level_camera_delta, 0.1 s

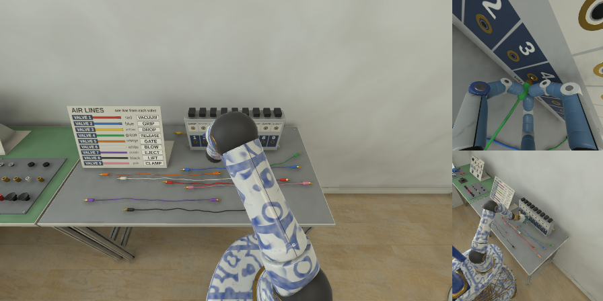R -6 679 647, 14 63 76, 92 -38 14, 9, tips 0 -16 132, 9 5 132, -9 7 132. Base. Head 0 48. Camera 1595, 0 74 67, 100 0 0

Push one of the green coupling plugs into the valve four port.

R500496506500500500491t500510493i500499500m507489492 E500500
